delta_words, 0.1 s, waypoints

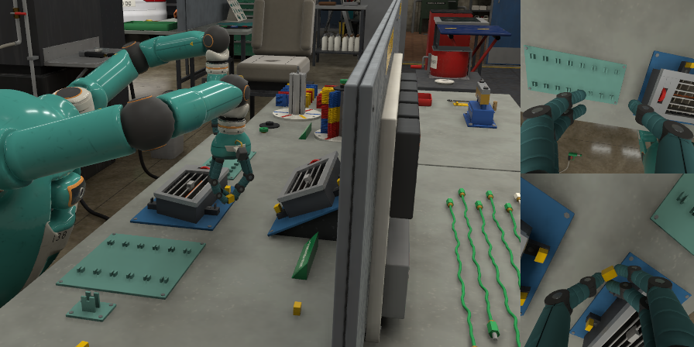R -66 480 1262, -3 100 0, -92 -3 -40, 6, tips 0 -12 145, 12 17 147, -12 5 144. L -116 411 1621, 0 100 0, -10 0 -99, 60, tips 0 39 145, 12 -38 147, -12 -38 147. Base. Camera 554, 0 32 95, 100 0 0

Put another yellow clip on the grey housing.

R left 78 up 19 away 88 tipnear 1 ccw 15 close 6t500501500i500492498m500504502 L right 0 tipaway 1 open 1t500500500i500500500m500500500 B500499500
